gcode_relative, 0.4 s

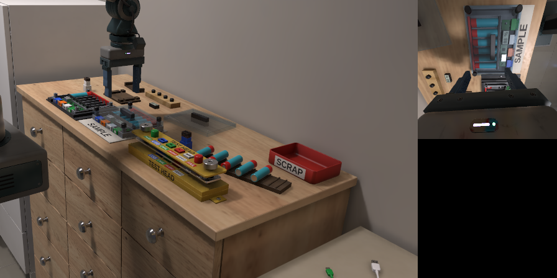R 499 127 985, 0 1 -100, -100 -1 0, 79. Base. Camera -175 -923 1336, 65 67 -36, 74 -67 7

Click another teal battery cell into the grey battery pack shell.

G91 G1 X7.3 Y-105.6 Z0.0 A0.1 B-0.1 C2.3 S78.5
